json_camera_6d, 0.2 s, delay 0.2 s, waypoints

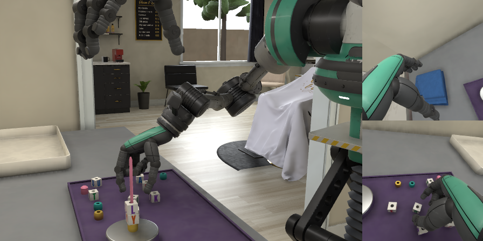R -96 138 765, -8 98 -19, -98 -4 18, 23, tips 15 20 125, 15 73 126, 7 43 74, -10 40 66, -22 39 59. L -55 -88 430, 0 98 20, 84 -11 52, 96, tips 15 12 123, 21 -106 124, 4 -106 125, -13 -107 122, -28 -104 102. Camera 337, 0 -98 -20
{"right": {"position": [-0.096, 0.138, 0.765], "rotation": [-0.169, -0.198, -0.966, -0.983, -0.043, 0.180], "gripper": 0.023, "thumb": [0.015, 0.020, 0.125], "index": [0.015, 0.073, 0.126], "middle": [0.007, 0.043, 0.074], "ring": [-0.010, 0.040, 0.066], "little": [-0.022, 0.039, 0.059]}, "left": {"position": [-0.055, -0.088, 0.430], "rotation": [-0.535, -0.170, 0.828, 0.845, -0.109, 0.524], "gripper": 0.096, "thumb": [0.015, 0.012, 0.123], "index": [0.021, -0.106, 0.124], "middle": [0.004, -0.106, 0.125], "ring": [-0.013, -0.107, 0.122], "little": [-0.028, -0.104, 0.102]}}

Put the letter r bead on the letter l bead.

{"right": {"position": [-0.100, 0.150, 0.768], "rotation": [-0.165, -0.196, -0.967, -0.984, -0.041, 0.176], "gripper": 0.014, "thumb": [0.015, 0.025, 0.125], "index": [0.015, 0.066, 0.126], "middle": [0.007, 0.043, 0.074], "ring": [-0.010, 0.040, 0.066], "little": [-0.021, 0.039, 0.059]}, "left": {"position": [-0.055, -0.088, 0.429], "rotation": [-0.535, -0.173, 0.827, 0.845, -0.107, 0.524], "gripper": 0.096, "thumb": [0.015, 0.012, 0.123], "index": [0.021, -0.106, 0.124], "middle": [0.004, -0.106, 0.125], "ring": [-0.013, -0.107, 0.122], "little": [-0.028, -0.104, 0.102]}}
